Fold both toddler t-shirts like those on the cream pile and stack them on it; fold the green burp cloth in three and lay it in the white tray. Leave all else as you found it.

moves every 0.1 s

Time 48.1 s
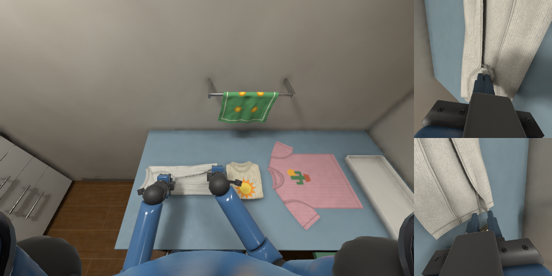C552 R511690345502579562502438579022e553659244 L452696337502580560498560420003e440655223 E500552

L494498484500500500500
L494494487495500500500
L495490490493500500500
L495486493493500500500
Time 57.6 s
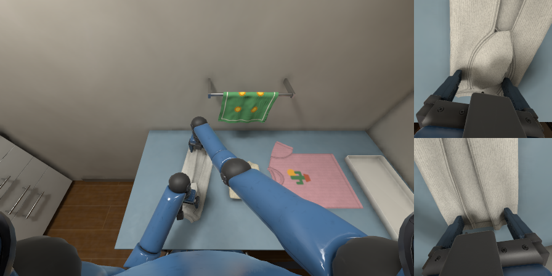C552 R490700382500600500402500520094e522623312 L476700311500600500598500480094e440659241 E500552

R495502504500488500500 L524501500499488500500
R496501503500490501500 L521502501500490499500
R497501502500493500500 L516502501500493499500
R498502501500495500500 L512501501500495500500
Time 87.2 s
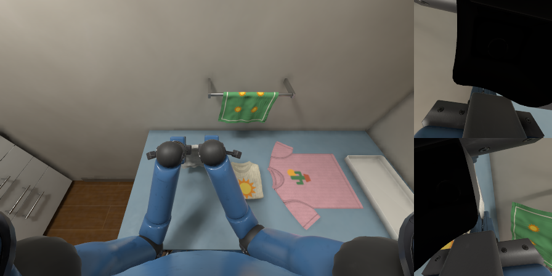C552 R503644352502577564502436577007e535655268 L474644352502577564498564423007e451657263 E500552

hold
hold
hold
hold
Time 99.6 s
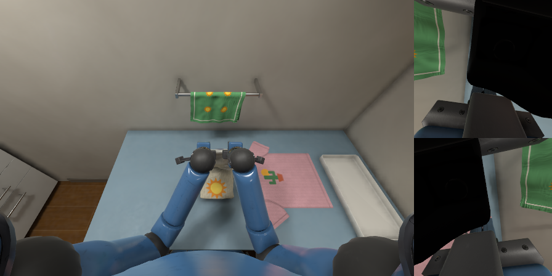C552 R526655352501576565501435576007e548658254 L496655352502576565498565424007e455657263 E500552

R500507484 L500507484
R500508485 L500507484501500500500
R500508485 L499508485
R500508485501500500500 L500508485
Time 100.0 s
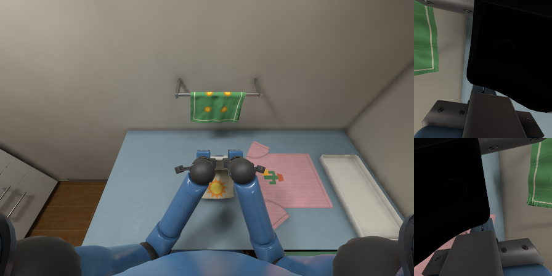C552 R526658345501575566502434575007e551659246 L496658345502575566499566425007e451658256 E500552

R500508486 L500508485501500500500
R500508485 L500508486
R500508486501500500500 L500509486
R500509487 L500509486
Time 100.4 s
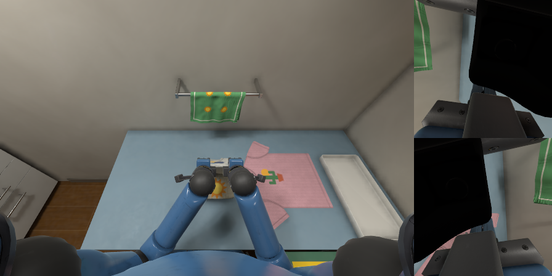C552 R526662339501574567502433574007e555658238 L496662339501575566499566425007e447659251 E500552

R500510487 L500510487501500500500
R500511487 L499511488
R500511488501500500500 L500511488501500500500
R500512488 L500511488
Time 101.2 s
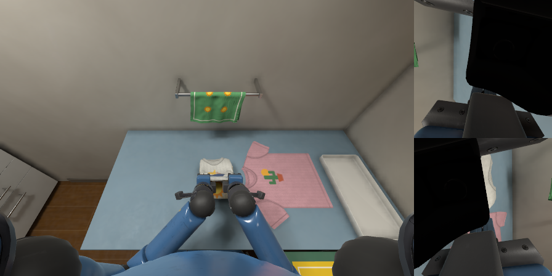C552 R525672328501573568501432573007e564655225 L496672329501573568499568427007e437658242 E500552

R500507495501500500500 L499507495
R500505497 L500504497
R500502499
L500501500
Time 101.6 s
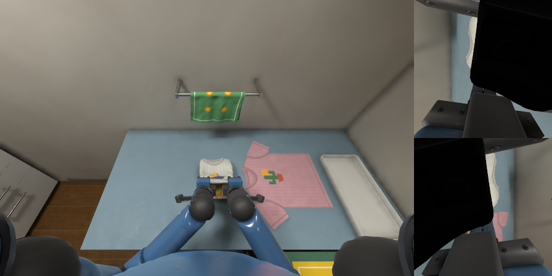C552 R525675327501573568501432573007e566655223 L496674327501573568499568427007e435658241 E500552

hold
hold
hold
L500499499501500500500
hold
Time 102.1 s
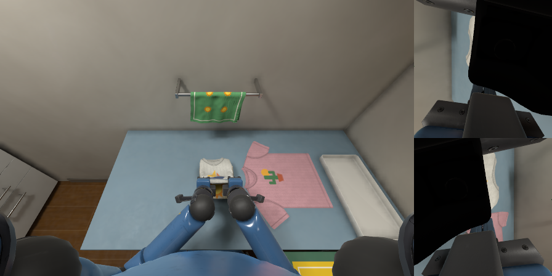C552 R525675327501573568501432573007e566655223 L496675327501573568499568427007e435658241 E500552

R501499500 L500500500
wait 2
R500500500
hold
R500501500 L500500499
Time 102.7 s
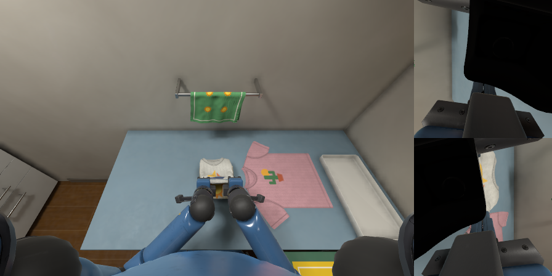C552 R525674327501573568501432573007e566655223 L496675327501573568499568427007e435658241 E500552

R500503498 L500502498
R500506496 L500505496
R500508494 L500509494
R500511493501500500500 L500512493501500500500
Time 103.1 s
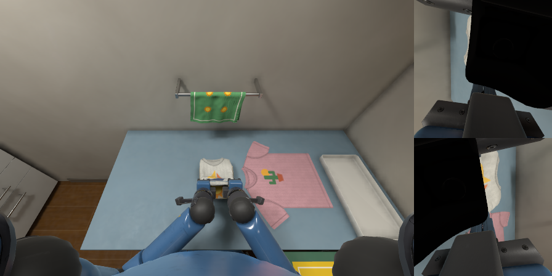C552 R525677325501573568501432573007e568654221 L496677325501573568499568427007e433658240 E500552

R501515492 L500514492
R501517491501500500500 L500516491501500500500
R500517492502500500500 L501517492501500500500
R500516493 L500516494501500500500
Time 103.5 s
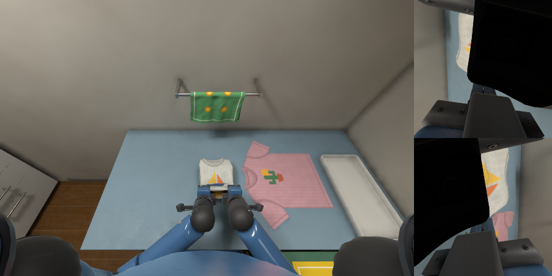C552 R526684322502572570502430572007e572652218 L496684322501572569499569428007e429657238 E500552

R500514495 L500513495501500500500
R500511496501500500500 L500511496501500500500
R500508498 L500508498
R500505499 L500505499
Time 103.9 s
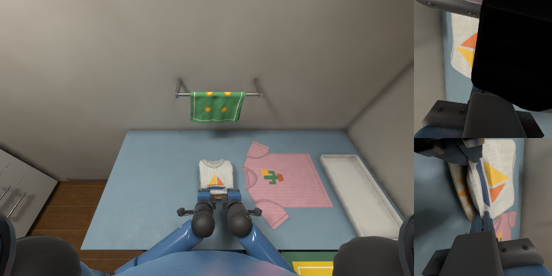C552 R525689320502570571502429570007e575651217 L496689320502571571499571429008e427657237 E500552

L499503499
hold
hold
hold
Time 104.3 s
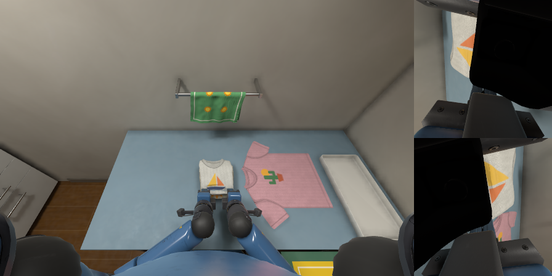C552 R525689320502570571502429570007e575651217 L496689320502570571499571430008e427657237 E500552

R500500499498500500500 L500500499
R501498498496500500500 L500498499497500501500
R501497497495500500500 L499498497495500501500
R500497496495500499500 L499498495495500500500
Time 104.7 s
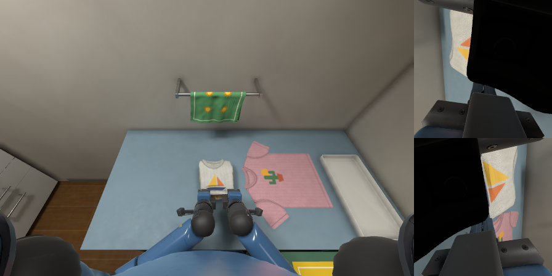C552 R526688319501574568502432574007e574651216 L496688319501573568498568427007e428657237 E500552

R500498495495500499500 L500498494496500500500
R500499495 L500499495497500500500
R500499497499500500500
hold
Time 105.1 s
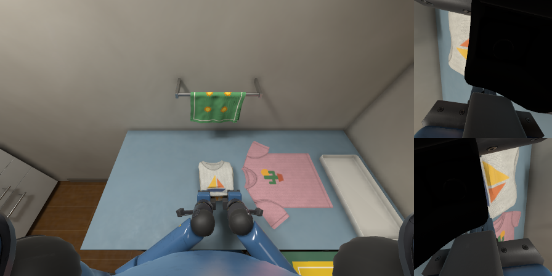C552 R525688317502576565501435576007e574651217 L496688318501576566499566424007e428657238 E500552

hold
R500500500
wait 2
R500500500499500500519 L500500500499500501519
hold
L500500500500500500500
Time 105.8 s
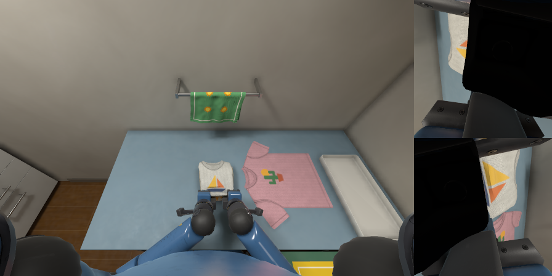C552 R525688317502577564501436577007e573652217 L496688318501576565498565424007e428657238 E500552

hold
hold
hold
hold
R500499499 L500499499
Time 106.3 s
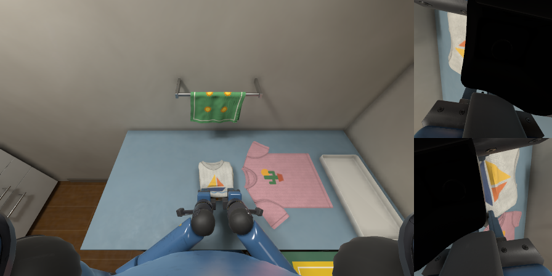C552 R525688317502577564501436577026e573652217 L496688318501576565498565424026e428657238 E500552

R500497498 L500498498499500500500
R500496496498500501500 L500496496497500500500
R500496494496500501500 L500495495496500500500
R500497492495500500500 L500496493495501500500
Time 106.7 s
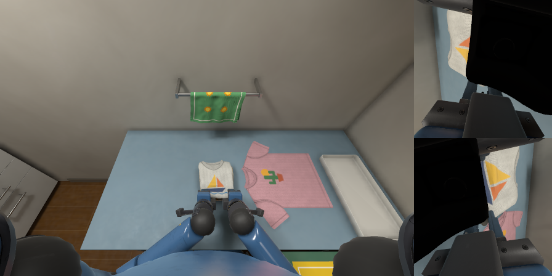C552 R525686316501578563502437578026e574651217 L496686316501578563498563422026e429657238 E500552

R500497491494500500500 L500498490494500500500
R500498490493500500500 L500498489493500500500
R500498490493500500500 L500498490493500500500
R500497491494500500500 L500497491494500500500
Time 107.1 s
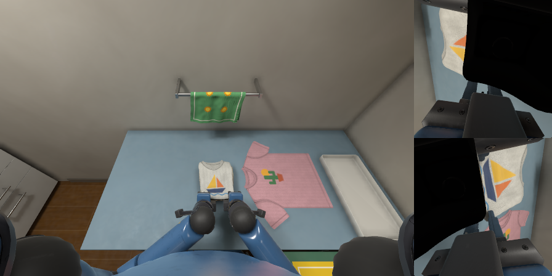C552 R525685311501584554502446584026e573652218 L495685312501584554498554416026e430657238 E500552

R500495492495500500500 L500495492494500500500
R500492493495500500500 L500492493495500500500
R500490494495500500500 L500490494495500500500
R500490495496500500500 L500490495496500500500
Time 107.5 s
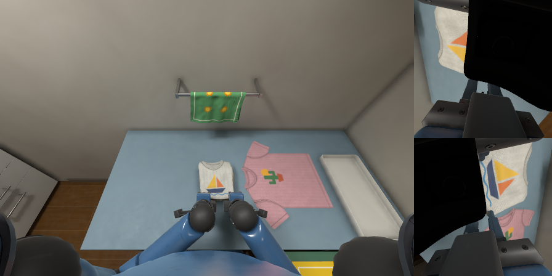C552 R525682308501588547502453588026e571653219 L495682308501588547497547412026e432658240 E500552

R500491496496500500500 L500491497496500500500
R500492498497500500500 L500493498
R500495499 L500495499
R500498499499500500500 L500497499499500500500
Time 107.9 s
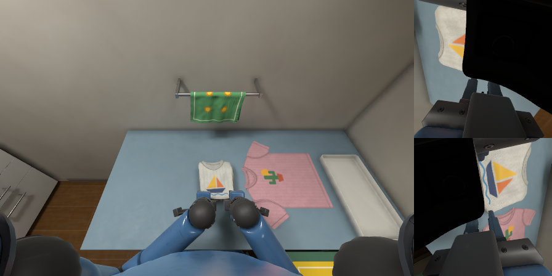C552 R525679307501590544502456590026e569654221 L495679307501590544497544410026e434658241 E500552

hold
hold
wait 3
L501500501
hold
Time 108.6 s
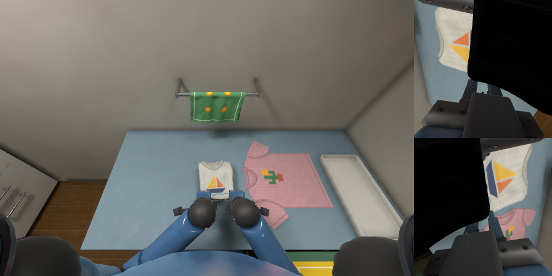C552 R525679307500590543502457590026e569654221 L496679307501590543497543410026e434658241 E500552

hold
hold
B500499496
B499499483
B498498467
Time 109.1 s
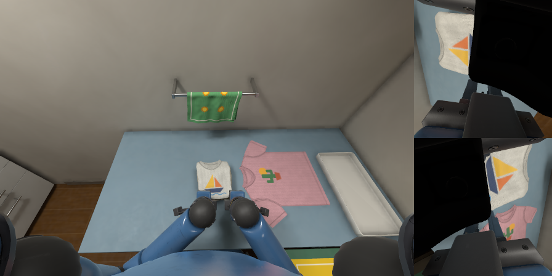C552 R525679307501590543502457590026e570654222 L496679307501590543497543410026e434658240 E500552

B498498459
B499498464
R500499500 B499499480
hold
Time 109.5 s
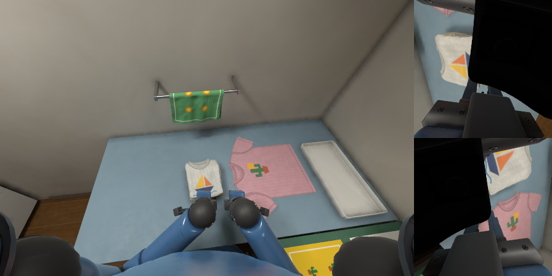C552 R525679307500590543502457590026e568654221 L495679307501590543497543410026e434658241 E500552

hold
hold
R500500500
hold
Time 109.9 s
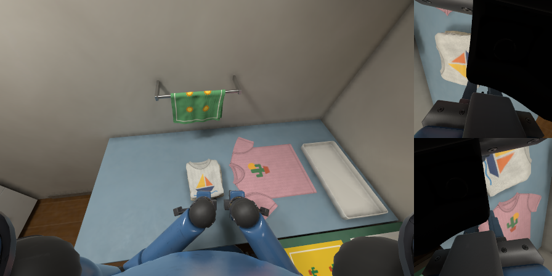C552 R525679307501590543502457590026e569654221 L496679307501590543497543410026e435658241 E500552

hold
hold
hold
R502499502500500500510 L500498501500500500510
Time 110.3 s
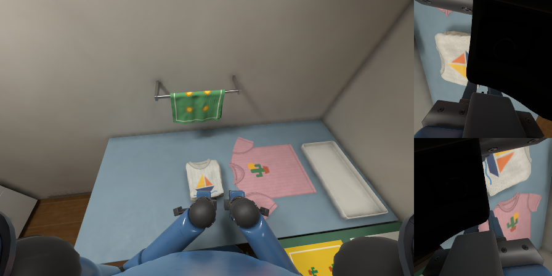C552 R525679307500590543502457590026e569654221 L496679307501590543497543410026e434658241 E500552

R505497504499499500500 L502496503500499500500
R510495507498499500500 L504493505
R514494511498499500500 L505491507499498501500
R519494515497498500500 L507489510499498501500
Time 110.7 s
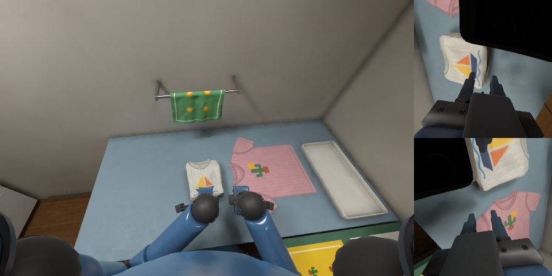C552 R530676311500591541500459591036e564655221 L497675310499590543499543410036e438659244 E500552

R523493517497497500500 L508488513499497501500
R525493519497498501500 L509489515499497501500
R526494519497498500500 L511491516499497500500
R527496520496498500500 L512494517498497500500
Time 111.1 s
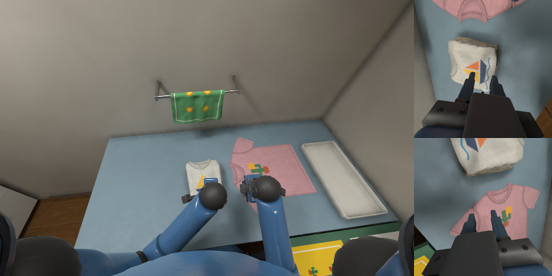C552 R542674319497593536497464593036e555657227 L502671317497591541503541409036e448659250 E500552

R529498522496498500500 L512496518498498500500
R532500523496498499500 L514498519497499500500
R533500524496499499500 L516499521497499500500
R536500526496499499500 L518499524496498499500
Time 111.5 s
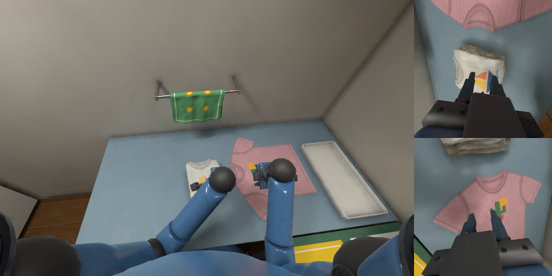C552 R556674329496595530495470595036e551659242 L509670326496593537505537407036e457657259 E500552

R538500526496499499500 L519499525496498499500
R539500527496499498500 L520500527496499499500
R540500528496499498500 L520500528496499499500
R540500528496499499500 L520499528496499499500
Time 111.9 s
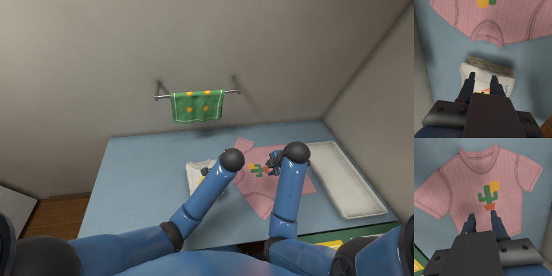C552 R574674341497597523492477597036e555658259 L518670338496595530508530405036e468653270 E500552

R539500528496499499500 L520499527496499498500
R538500527496499498500 L518500526497499498500
R536499527497499498500 L517500525496499499500
R534500526497499499500 L516500524495499499500
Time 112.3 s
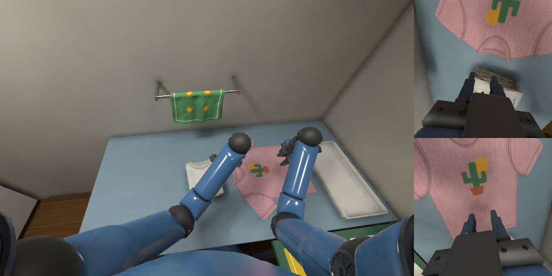C552 R591674353498598517490483598036e563653275 L526670349497597523510523403036e476646281 E500552

R533501525496500499500 L515501522495500499500
R532502525495500499500 L514504521494500499500
R531503525496500499500 L513505521494500499500
R530503525496500499500 L513507520494500499500
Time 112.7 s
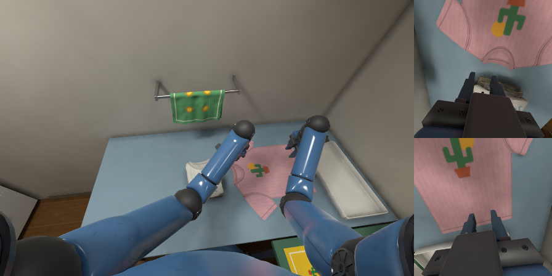C552 R605676364498599510490490599036e572645289 L532673358498599514510514402036e482637291 E500552

R530504524496500499500 L513508520494500499500
R529505523496500499500 L512509520494500499500
R528506523496501499500 L511510518494500499500
R524505521497501499500 L509510515495500499500
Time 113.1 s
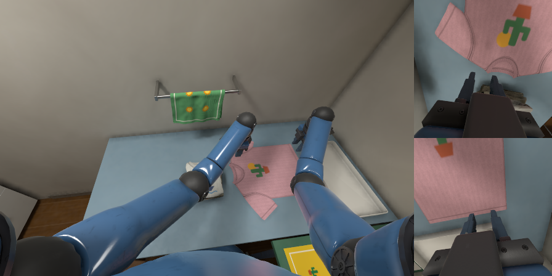C552 R618678374499600503490497599036e581633301 L538677367499600504510504401036e488626301 E500552

R519504517497500499500 L507508513496500499500
R513503511 L505505509497500499500
R508501507499500499500 L503503505498500499500
R503501503
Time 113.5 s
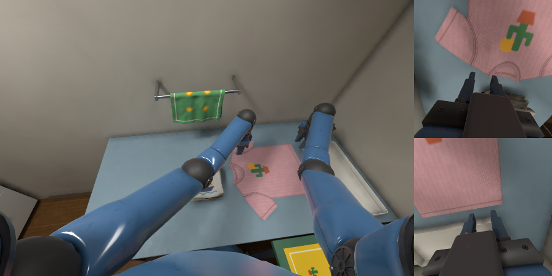C552 R624679379500600500490500600036e586624308 L540680370500600500510500401036e491617307 E500552

hold
hold
hold
L500500500
R500499500
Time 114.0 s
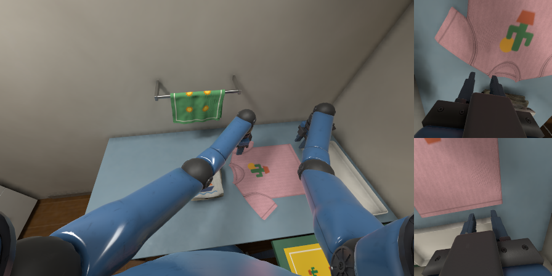C552 R624680379500600500490500600036e586623309 L540680370500600500510500401036e491617307 E500552

R500501500 L500502500
R500508500e500509500 L500508500e500509500
R500517500e500518500 L500516500e500519500
R500523500e500523500 L500523500e500523500
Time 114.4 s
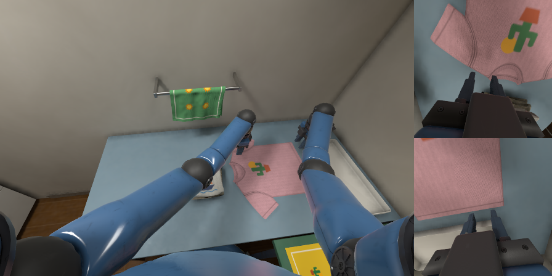C552 R624680379500600500490500600036e586622309 L540680371500600500510500401036e491616308 E500552

R500524500e500522500 L500524501e500521500
R500523500e500521500 L500523500e500521500
R500518499e500521500 L500517500e500521500
R500509499e500515500 L500510499e500516500
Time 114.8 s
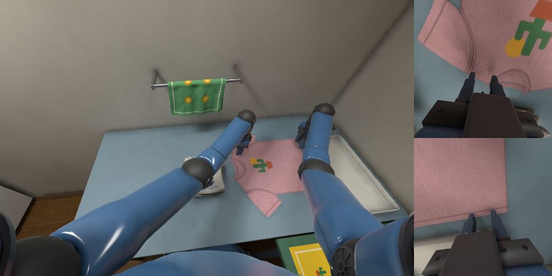C552 R624680379500600500490500600036e586622309 L540680370500600500510500401036e491616307 E500552

hold
R500499500
hold
hold
hold
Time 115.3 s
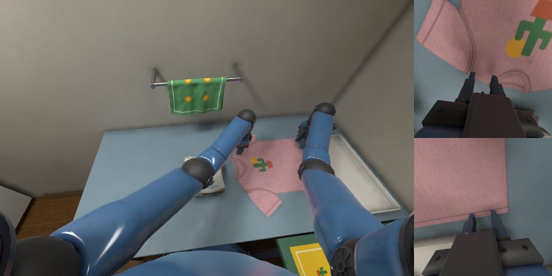C552 R624679379500600500490500600036e586623309 L540679371500600500510500401036e491617308 E500552

R499503500 L499502500
R499506500 L498506500
R498511499 L497511499
R498514499 L497513499
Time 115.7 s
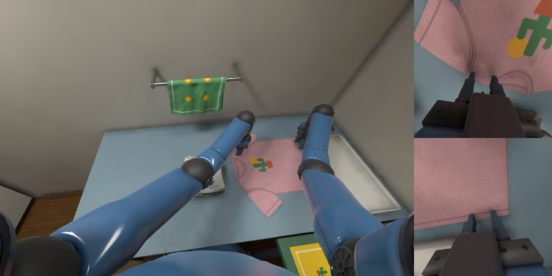C552 R623682379500600500490500600036e585624309 L539682370500600500510500401036e490618307 E500552

R498512500 L498511499500501500500
R499507500 L499508500
hold
hold
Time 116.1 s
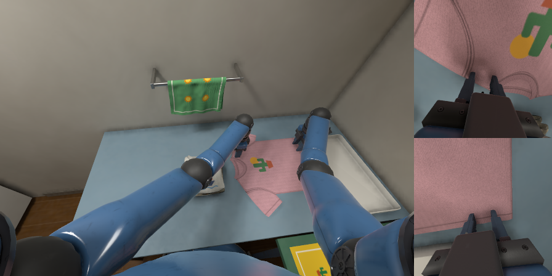C552 R623686379500600500490500600036e585624308 L539686370500600500509500400036e490618308 E500552

hold
R500501500
hold
R500501500 L499501499
R500502500
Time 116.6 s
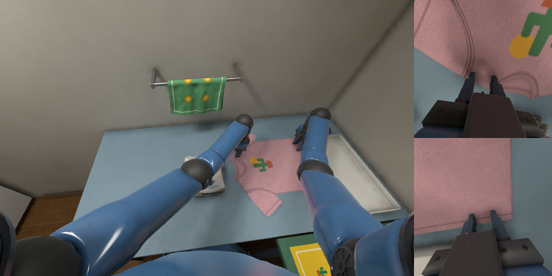C552 R623686379500600500490500600036e585624309 L539686370500600500509500400036e490618308 E500552

L500502500
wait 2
R500503500500500500490 L500502500500500500490
R500503500500500500490 L500502500500500500490
R500503500500500500490 L500502500500500500490
